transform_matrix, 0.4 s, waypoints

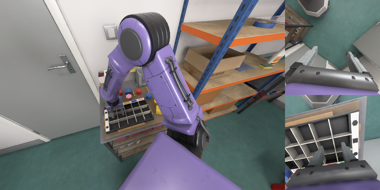R 448 -223 833, 0 0 -100, 55 83 0, 56. L 430 402 1099, 0 0 -100, 0 100 0, 94. Base. Head -50 47. Camera 102 -61 1379, 44 -53 -73, -77 -64 0
right matrix: -0.833 0.553 0.004 0.448 0.553 0.833 -0.002 -0.223 -0.005 0.000 -1.000 0.833; gripper: 0.056
left matrix: -1.000 0.000 -0.001 0.430 0.000 1.000 0.000 0.402 0.001 0.000 -1.000 1.099; gripper: 0.094
base: 0.000 0.000 0.000
head: -0.881 0.812

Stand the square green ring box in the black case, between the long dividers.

right matrix: -0.625 0.781 -0.001 0.352 0.781 0.625 0.002 -0.365 0.003 0.001 -1.000 0.856
left matrix: -1.000 0.000 0.000 0.429 0.000 1.000 0.000 0.402 0.000 0.000 -1.000 1.100
